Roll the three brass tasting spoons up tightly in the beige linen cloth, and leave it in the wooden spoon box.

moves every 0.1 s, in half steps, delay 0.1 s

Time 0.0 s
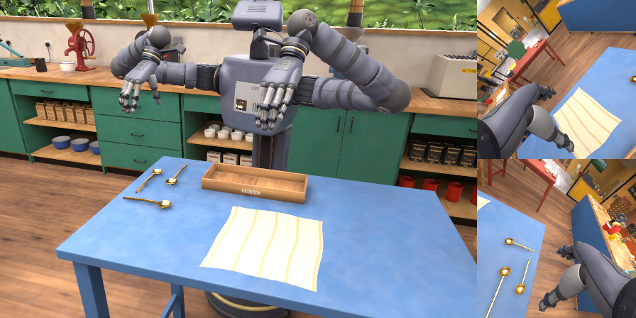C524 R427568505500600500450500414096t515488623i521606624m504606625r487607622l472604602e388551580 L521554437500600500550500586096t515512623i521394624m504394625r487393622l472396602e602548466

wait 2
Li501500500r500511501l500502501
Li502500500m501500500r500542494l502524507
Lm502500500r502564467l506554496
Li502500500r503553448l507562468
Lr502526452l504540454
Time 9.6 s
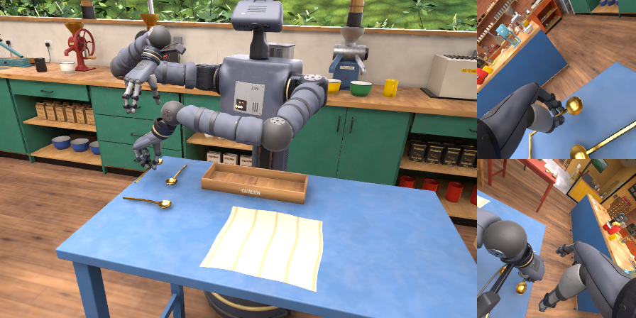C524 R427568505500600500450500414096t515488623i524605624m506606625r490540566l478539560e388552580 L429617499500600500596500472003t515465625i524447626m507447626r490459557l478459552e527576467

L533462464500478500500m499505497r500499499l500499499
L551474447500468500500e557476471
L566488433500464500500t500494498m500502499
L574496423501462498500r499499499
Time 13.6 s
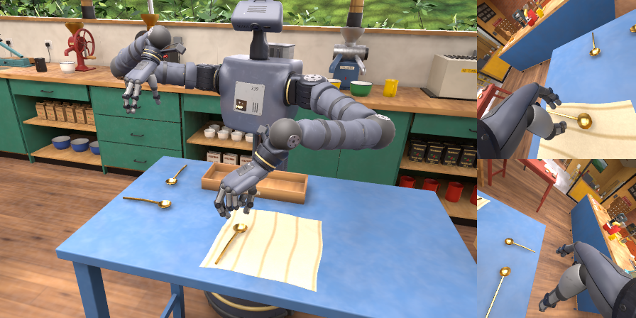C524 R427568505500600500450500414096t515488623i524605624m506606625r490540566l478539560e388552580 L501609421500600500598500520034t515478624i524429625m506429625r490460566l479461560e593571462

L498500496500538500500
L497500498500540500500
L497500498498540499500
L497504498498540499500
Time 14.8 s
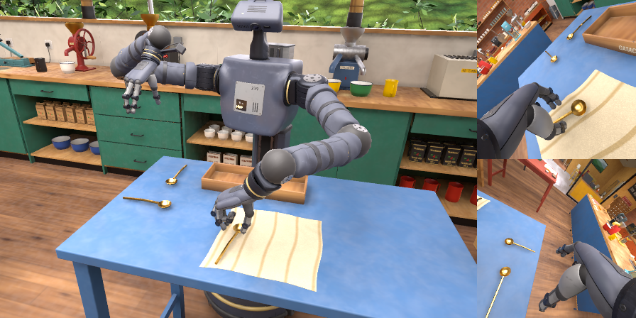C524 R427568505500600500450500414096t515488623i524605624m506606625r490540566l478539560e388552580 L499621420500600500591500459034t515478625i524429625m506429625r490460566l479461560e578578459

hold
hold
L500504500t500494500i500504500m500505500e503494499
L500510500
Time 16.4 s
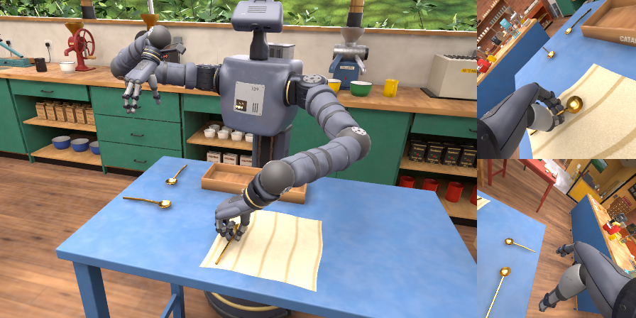C524 R427568505500600500450500414096t515488623i524605624m506606625r490540566l478539560e388552580 L499627420500600500592500460005t515463625i524443625m506444626r490460566l479461560e579579459

L500490500t500496499i499500500m499502500
L500480500t500490498i499501499m500504499r500500498l500500499
L501474503t501488497i499502498m500506498r500500497l501500497
L501474503i499504498
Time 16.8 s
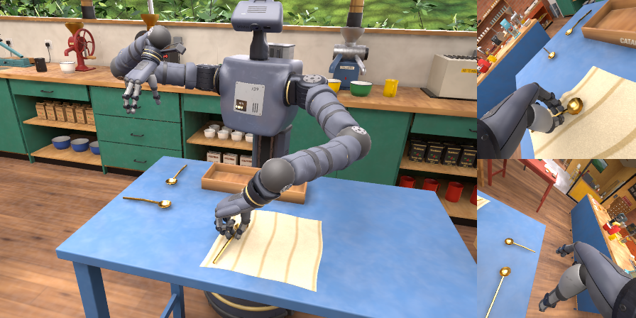C524 R427568505500600500450500414096t515488623i524605624m506606625r490540566l478539560e388552580 L499625420500600500592500460004t515463625i524444626m506444626r490460566l479461560e579579459

L500484500r500500497
Lr500500497l501500498
Ll500500498
Lr500500497l500500498
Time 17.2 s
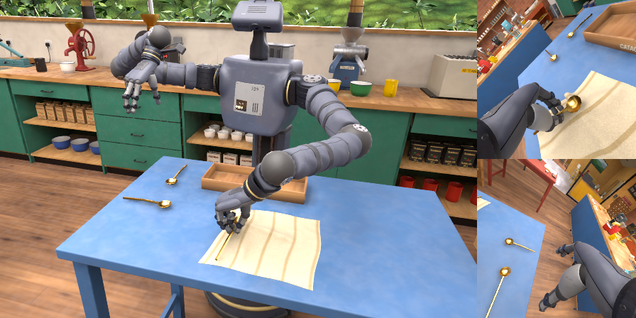C524 R427568505500600500450500414096t515488623i524605624m506606625r490540566l478539560e388552580 L499621420500600500592500460003t515462624i524444625m507444625r490460561l479461556e579577459

Lr500500497l500500498
R503500499t500504501i500493501m500496500
R513508489500498500500t500512501i500485501m500488500 Lr500499497l500499498
R530520478500494500500t500511501i500486501m500488500
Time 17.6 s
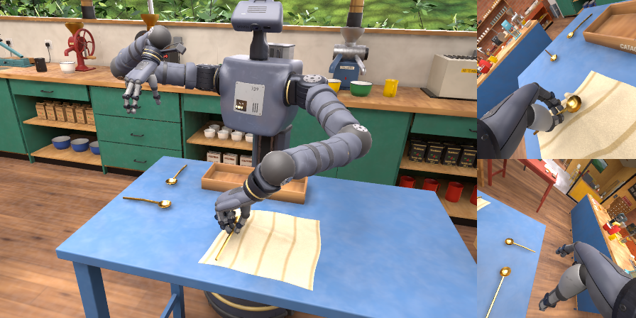C524 R428568504500600500450500413093t515492624i524598626m506602625r490540566l478539560e388552578 L499621420500600500592500460003t515462624i524444625m507444625r491460558l479460553e579577459

R553534459500488500500t500513500i500489500m500488500
R573544446500484500500t500512500i500489500m500488500 Lr499499499l500499499
R581550439500482500500t500513500i500489500m500488500
R582552438501482498500t500514500i500489500m500488500
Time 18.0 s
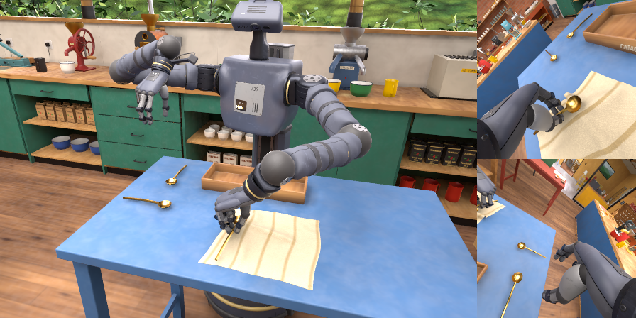C524 R440576495500600500458500409065t515506624i524585626m506588625r490540566l478539560e390554569 L499621420500600500592500460003t515462624i524444625m507444625r490459557l478459552e579577459

R584552439501482498500t500512500i500490500m500488500e535516423 Lr500499499l500499499
R583552440500482500500t500509500i500495500m500490500e540512426
R581552439500482500500t500502500i500496500m500495500
R582552438500482500500t500502500m500497500
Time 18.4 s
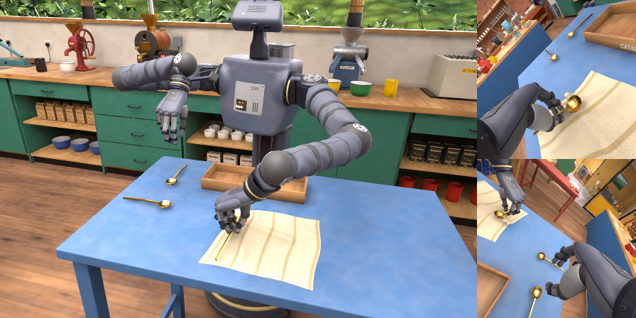C524 R460588480500600502472502404039t515520624i524574626m506574625r490540566l478539560e401558548 L499621420500600500592500460003t515462624i524444625m507444625r490458556l478458551e579577459

R582552438500482500500t500502499i500496499m500498499r500500499
R582552438498482499500t501514497i499492498m500493498r500500498l501500498
R583552440498482499500t500503500i500498500m500498500r500500499l500500499
R583552440500482500500t501510498i500496499m500495499r500501498l500500498e564524445
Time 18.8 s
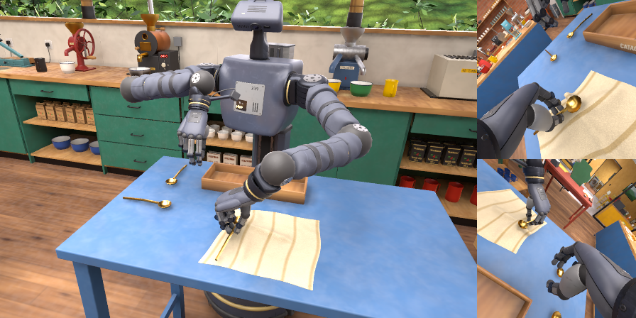C524 R475598469500600502484502401028t516526623i523568624m506570624r490540565l479539559e410563537 L499621420500600500592500460003t515462624i524444625m507444625r490458556l478458551e579577459

R581554439500482500500t499494502i501505501m500503501r500500501l500500501e565524451
R578554440498482499500e567522454
R565552451499486497500i500504501
R547548461498492499500
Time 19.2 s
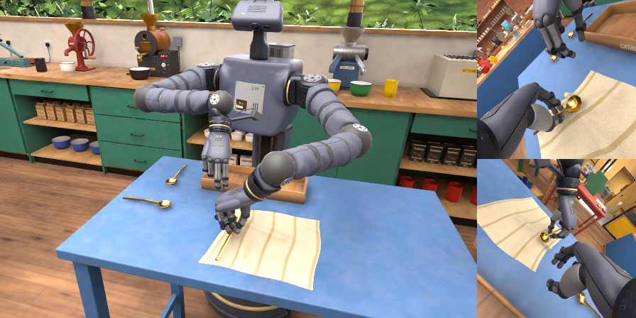C524 R492610456500600503497503400033t515523624i524572625m506571625r490540566l478539559e424568526 L499621420500600500592500460003t515462624i524444625m507444625r490458556l478458551e579577459

R533548473498496499500
R525550482
R516546489
R511540490
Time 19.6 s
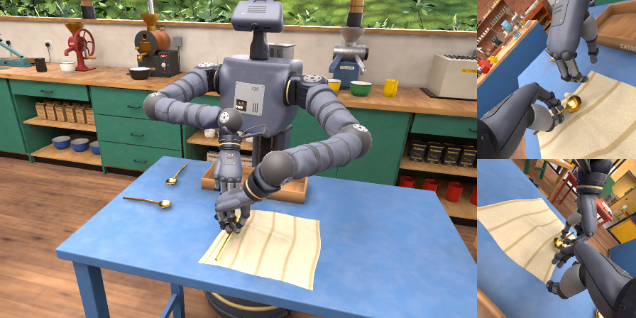C524 R499620451500600503500503400035t515522625i524572625m506572625r490540566l478539560e433574522 L499621420500600500592500460003t515462624i524444625m507444625r490458556l478458551e579577459

R506530494
R501522498
R499514502
R499510502
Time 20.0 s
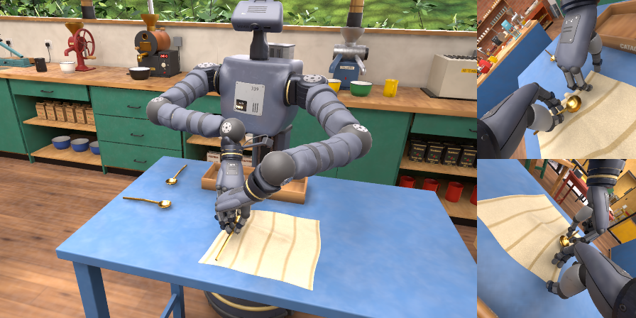C524 R501627450500600502500502400035t515522625i524572625m506572625r490540566l478539560e435578522 L499621420500600500592500460003t515462624i524444625m507444625r490458556l478458551e579577459

L500498500
L500496496
L499492490
Rm501501500 L498490487
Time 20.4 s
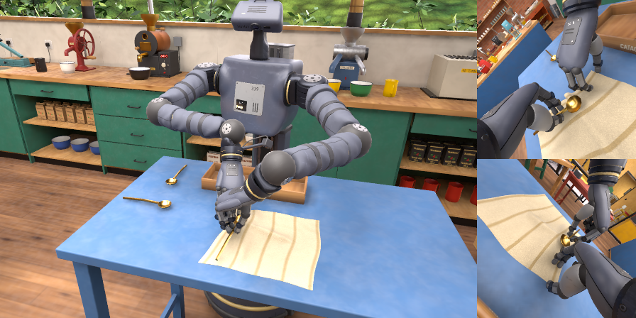C524 R501627450500600502499502400035t515522625i523572625m506572625r490540566l478539560e435578522 L500621420500600500592500460003t515462624i524444625m507444625r490458556l478458551e579577459

L499490486
L498490487
Ri501501500m500501501 L499492490
L500494493
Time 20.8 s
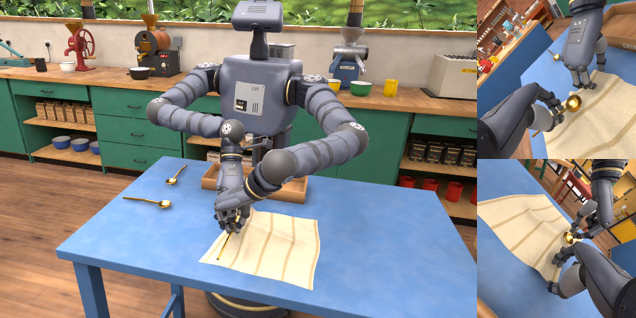C524 R501627450500600502499502400035t515522625i524572625m507572625r490540566l478539560e435578522 L499619417500600500592500460003t516462625i524443625m507445625r490458556l478458551e576576458

hold
hold
hold
R499504502 L501500498500496500500
R498504503i499500500 L504500498500488500500
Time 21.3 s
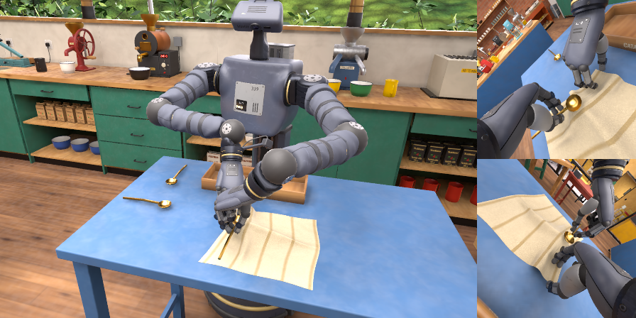C524 R501627450500600502500502400036t515522625i524573625m507572625r490540566l478539560e435578522 L499618416500600500592500460003t516462625i524443625m507445625r490458556l478458551e576576458

R499504506 L506502494500476500500
R499504509i499499500 L509502494500468500500t499490497m499503499r500499500
R499504509 L509504494500464500500
R498504511i500499500m499500500 L510504495500462500500e541494509
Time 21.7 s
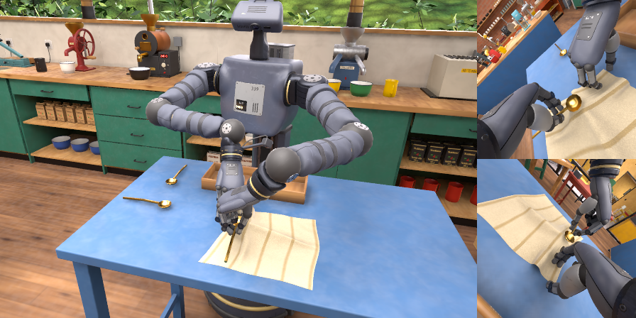C524 R500627451500600502500502400036t515521625i523573625m507573625r490540566l478539560e434578522 L501619415500600500597500478003t516462625i524443625m506445625r490457556l478458551e582576459

R498504511 L510504495500460500500
R498504511 L511502497500460500500
R498504511 L510502499500460500500
R498502511 L510502499500460500500
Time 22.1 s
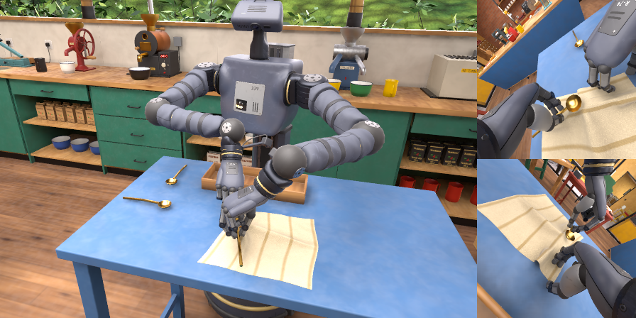C524 R500627452500600502500502400036t515521625i523572625m506574625r490540566l478539560e433578523 L503620414500600500600500507003t515461625i524443625m506444625r490457556l478458551e590575461

R498502511 L510502499500462500500
R499502509m500498501 L510502499500466500500
R499502506 L506502501500474500500
L504502500500482500500
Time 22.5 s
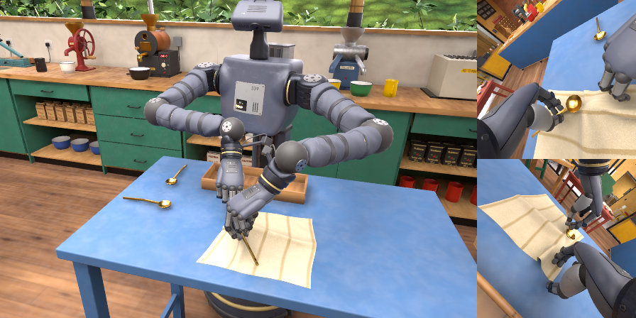C524 R500627454500600502500502400037t515521625i523572625m506574626r490540566l478539560e432579523 L505620414500600500594500533003t515461625i524443625m506444625r490457556l478458551e595574463

R498504503m501497500
hold
Rm501499500 L500500500500500500500
hold
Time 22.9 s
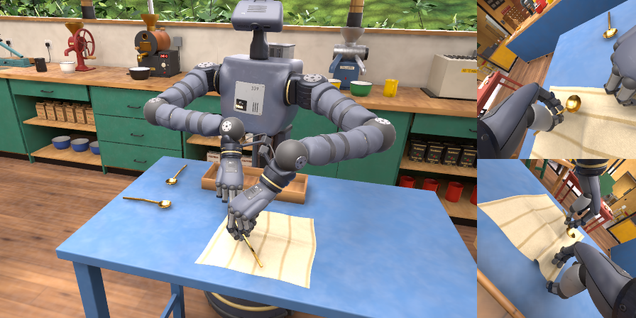C524 R500627454500600502500502400035t515521625i523572625m507571626r490540566l478539560e432579523 L505620414500600500592500538003t515461625i524443625m506444626r490457556l478458551e596574463

hold
Rm500501500 L500498500500494500500
R499504502502498501500 L501498503500486500500
R495502504502494501500 L502500504500476500500
R492502505501492498500m499501500 L504500505500468500500
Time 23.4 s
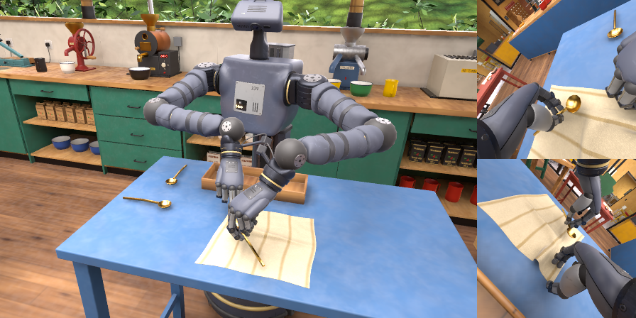C524 R500627455500600502501502400035t515521625i523572625m507571625r490540566l478539560e432578523 L506620415500600500588500547003t515461625i524443625m506444626r490457556l478458551e597574464

R491502504501490498500m499501500 L504500505500464500500e506490501
R491502504500490500500 L501500505500464500500
R491502504500490500500m500501500 L501500505500464500500
R491502504502492501500m500501500 L502502508501464498500
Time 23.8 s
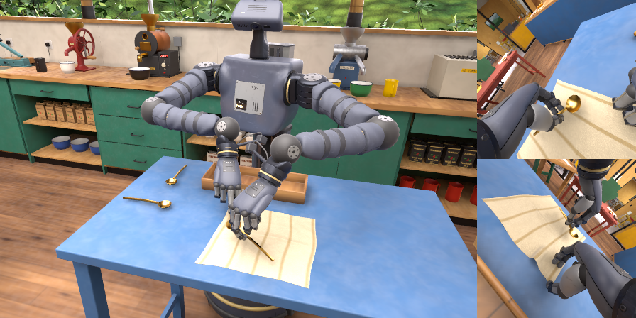C524 R498627455500600502509502400036t515521625i523572625m506572625r490540566l478539560e429578525 L506620416500600500573500569003t515461625i524443625m506444626r490457556l478458551e598572464

R489502503502492501500 L502500508501462498500
R491502504500492500500 L500500507500462500500
R491502504500494500500i501500500 L499504509500464500500
R495502501502496501500 L498510511500464500500
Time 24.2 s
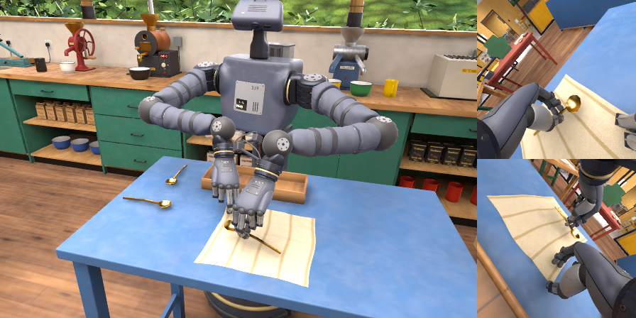C524 R496627456500600502514502401036t515521625i524572625m506573625r490540566l478539560e427578526 L507620417500600500554500584003t515461625i524443625m506444626r490457556l478458551e597573464

R497502501 L499514509500464500500e485502493
Re498494499 L498518508500466500500
L496518507500472500500
Ri499500501 L497516505500482500500
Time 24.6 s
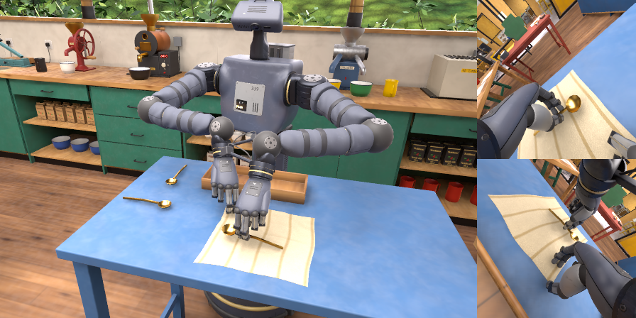C524 R496627456499600502515502401036t515521625i525572625m506573625r490540566l478539560e426577526 L506624419499600500529500596003t515461625i524443625m506444626r490457556l478458551e593574462

L501512503501490498500
L499508502
Ri499500500 L500504500
hold
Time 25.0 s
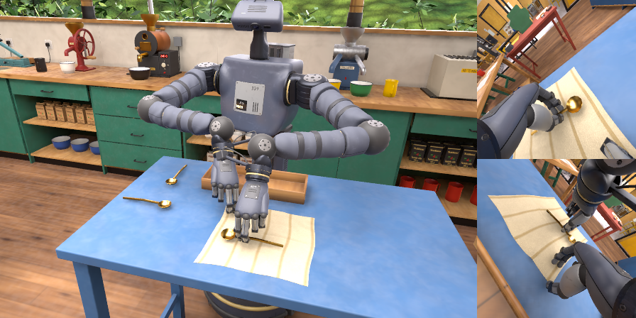C524 R496627456499600502515502401036t515521625i524572626m506573625r490540566l478539560e426577526 L506626420500600500525500597003t515461625i524443625m506444626r490457556l478458551e591575462

hold
R499504502500500500500
Ri500500499
hold
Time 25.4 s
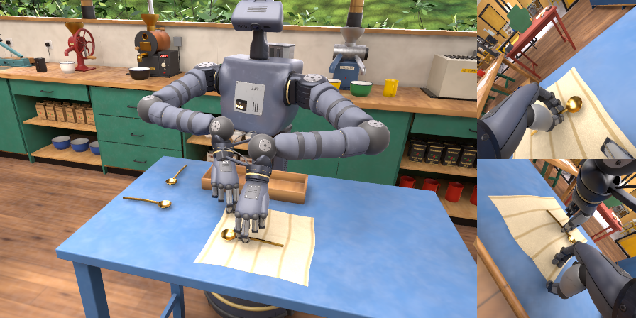C524 R496627456500600502515502401036t515521625i523572626m506573625r490540566l478539560e426578526 L506626419500600500525500597003t515461625i524443625m506444626r490457556l478458551e592575462

R498502499 Lt499493498i499504499
R498498499i501500500m500499500 L500502500t500498499i500501499m500501499
R500494500 Lt500501500i500499500m500499500
R500486500 L500492500t500502500i500497500m500497500
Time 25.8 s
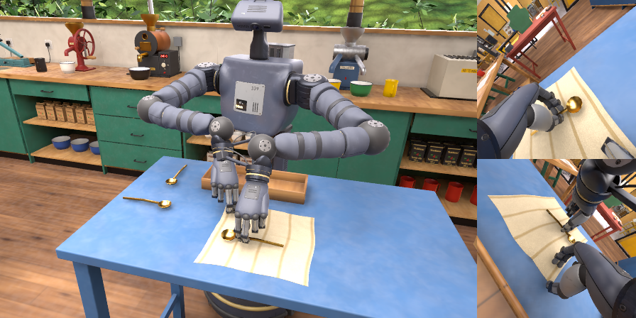C524 R496627456499600502515502401036t515521625i524572625m506572625r490540566l478539560e426577526 L506626419500600500525500597005t515463625i524443625m506443625r490457556l478458551e592575462

R500476500 L500478500t500503500i500496500m500496500
R499458502500498500500 L500458500t500505500i500495500m500495500
R495444504500496500500 L499444502t500513500i500488500m500488500r500500503l500500503
R486442512500488500500 L498438503t500513500m500489500r500501504l501502505
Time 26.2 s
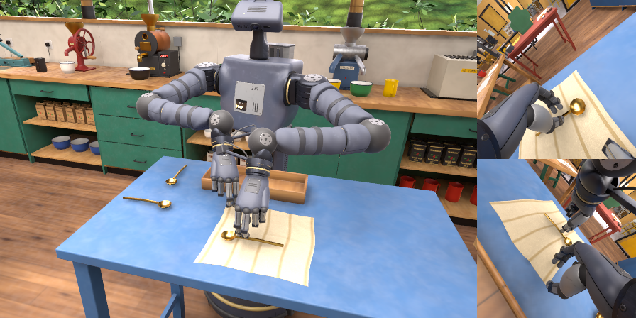C524 R496618456499600502516502401036t515521625i524573625m506572625r490540566l478539560e425573526 L506618419500600500525500597016t514468625i524437625m506437626r490457556l478458551e592573461

R477452523500476500500 L492444505r500504505l501503505
R464470537500468500500 L476462513r500502506l501502504
R450486547498462499500e434494551 L459482525r500500504l500500503
R440496557499460497500 L438494537500498500500t501500500r500499503l500500502e444494485
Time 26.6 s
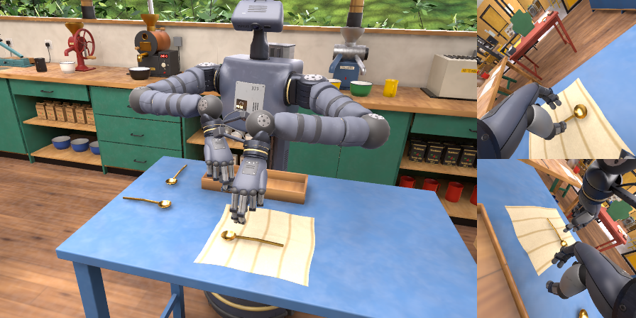C524 R488611463499600501537502407036t515521625i524573625m506572625r490540566l478539560e415570533 L502610422500600500525500597034t514478625i523429625m506429625r490459563l479461557e588570460

R433500565501460498500 L420498547r500500502l500500502
R429500567500460500500 L411500554500498500500
R429500567500460500500 L410500556500496500500
R431500568501460498500 L411500554r500500501
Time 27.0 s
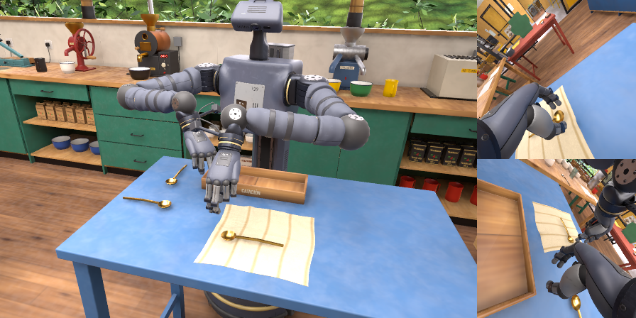C524 R476611475499600500560501420036t515521625i524573625m506572625r490540566l478539560e403571545 L486610431500600500523500597034t515478625i523429625m506429625r490459565l478461559e576570457

R431500568501460498500 L411500554500498500500e408498501
R429500567500460500500 L410500556500498500500e403492506
R430502565500460500500 L410500556500496500500
R438504560500460500500 L410500556
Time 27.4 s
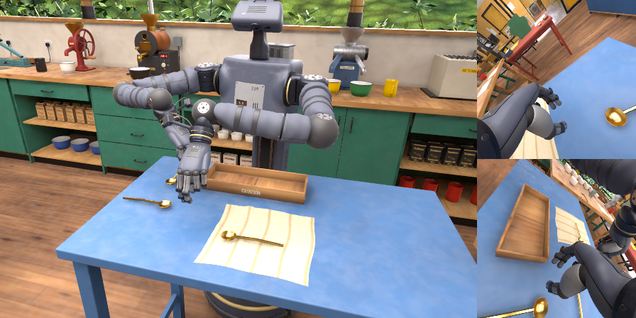C524 R461611490499600500580500441036t515521625i524573625m506572625r490540566l478539560e393573562 L467610443500600500521500598034t515478625i523429625m506429625r490459566l478461559e555570457

R446506551501460498500 L410500553500498500500
R460518539501466498500 L413504550500498500500
R472530527502472501500e496508521 L419510549499498502500e415498533
R483540516502482501500e499508509 L433524541499498502500
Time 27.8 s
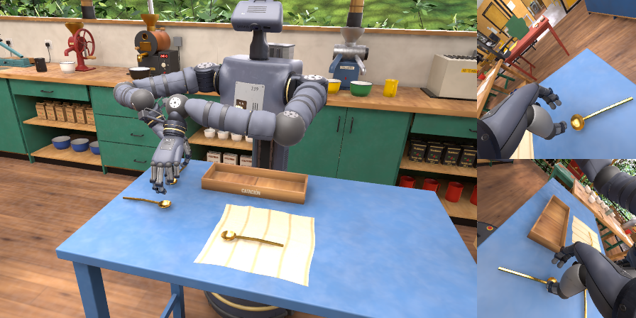C524 R450614500501600499593499464036t515521625i524573625m506572625r490540566l478539560e389576574 L448610454500600501519499598034t515478625i523429625m506429625r490459566l478461559e534570463

R491542506500492500500 L451534531
R497534501 L474544517
R501520498 L489546507
R503508499 L497536501
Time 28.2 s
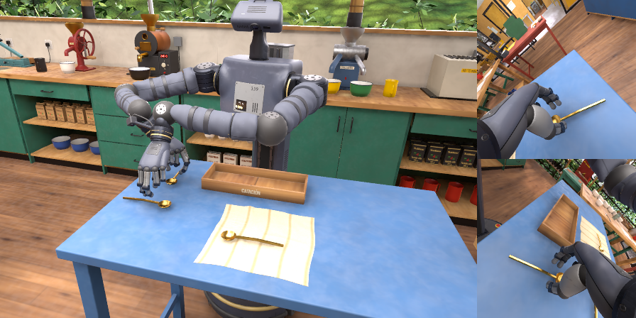C524 R448622501500600499595499469036t515521625i524573625m506572625r490540566l478539560e389579576 L439619460500600500518500598034t515478625i523429625m506429625r490459566l478461559e523574469

L500522500
L500510500
hold
R500500500
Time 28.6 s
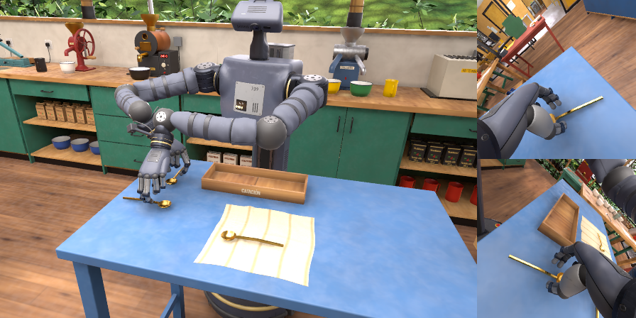C524 R449622501500600500595500469036t515521625i524573625m506572625r490540566l478539560e389579576 L438622460500600500518500598034t515478625i523429625m506429625r490459566l478461559e523576469

hold
R500502500t500506499i500497500m500497500 Lt500495500i500503500m501505500
R500504500i500496500m500496500 L502504501t500494500i500504500
R500508500m500496500 L500508500t500494500i500504500m500505500
R500516500t500504500i500496500m500496500 L501516498t500494500i500504500m500506500
R499522502500498500500i500496500m500496500 L501522498t500495500i500504500m500506500
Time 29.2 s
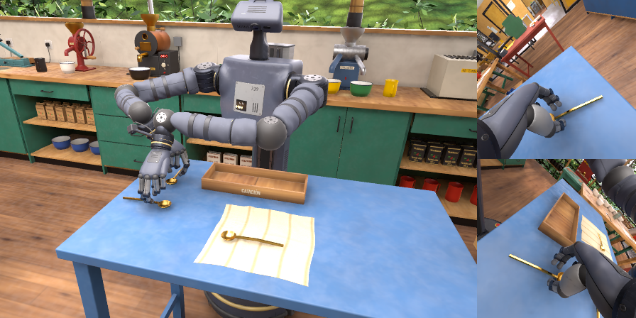C524 R449623501500600500595500469027t515527624i524569625m506568625r490540566l478539560e390579576 L439623460500600500518500598024t515472625i523433625m507434626r490459566l478461559e523577469

R499520502m500496500 L501520498t500495500i500504500m500506500
R500512500t500503500i500496500m500496500 L500512500t500495500i500504500m500506500
Rt500503500i500496500m500496500 L500506500t500495500i500504500m500506500
R502502501t500504500m500496500 Lt500494499i500504500m500506499
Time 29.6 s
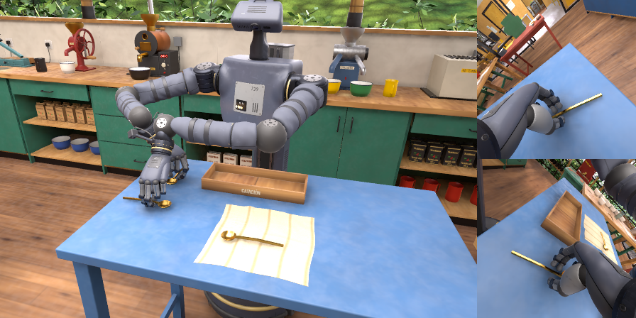C524 R448627501500600500595500470020t515529624i524565625m506564625r490540566l478539560e390581576 L439627459500600500518500598013t515467625i523437625m506440626r490459566l478461559e523579470

Rt500504500i500496500m500496500 Lt500494499i500505500m500506499
Rt500504500i500496500m500496500 Lt500498499i500505500m500501499
Rt500505500i500496500m500496500 Li500505500
Rt500505500i500496500m500496500 Li500505500
